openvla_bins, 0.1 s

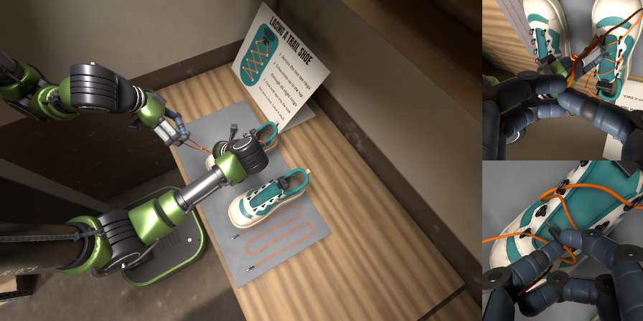R -26 -23 769, 10 0 99, 98 14 -10, 0, tips 0 -7 144, 12 6 145, -12 -21 97. L -146 -63 602, 61 53 59, -10 -68 72, 0, tips 0 5 130, 12 -5 132, -12 -3 131. Base. Camera 800, 0 -41 -91

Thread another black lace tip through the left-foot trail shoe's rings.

128 128 128 128 128 128 0 128 128 128 128 128 128 128 128 128 129 132 124 129 130 129 0 128 128 128 128 128 128 128 128 128 128 128 128
